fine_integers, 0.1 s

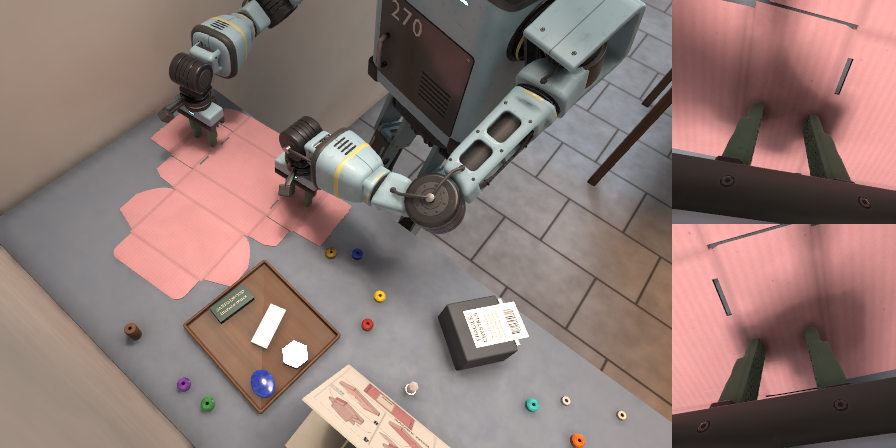R 467 -288 15, 0 0 -100, 34 -94 0, 40. L 368 -7 15, 1 0 -100, 33 -94 0, 40. Base. Camera 747 522 976, -36 -37 -86, -80 59 8
46652,-28774,1484,-30930,-5413,-65,4021,36826,-658,1484,30957,5336,80,3983,0,0,0

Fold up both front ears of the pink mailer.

46588,-28851,984,-30882,-5266,11,4015,37109,-665,1084,30979,5200,80,3983,-8,-18,-1
